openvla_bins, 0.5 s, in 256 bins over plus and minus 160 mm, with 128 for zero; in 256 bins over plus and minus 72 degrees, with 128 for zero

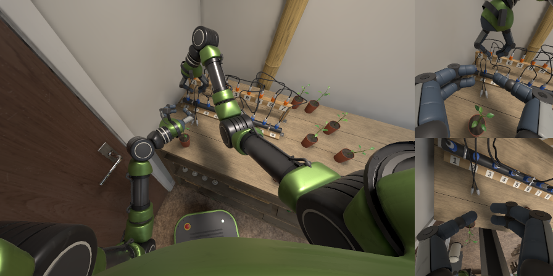R -54 -220 753, 10 56 82, 99 -8 -7, 20, tips 0 -19 130, 12 18 131, -12 18 131. L -112 -123 646, 14 -73 67, 99 11 -8, 27, tips 0 23 129, 12 -22 131, -12 -21 130. Base. Camera 1610, 0 -51 -86

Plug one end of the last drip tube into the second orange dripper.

127 175 206 127 127 127 42 128 128 128 128 128 128 128 128 128 128 129 128 129 128 128 55 128 128 128 128 128 128 128 128 128 128 128 128
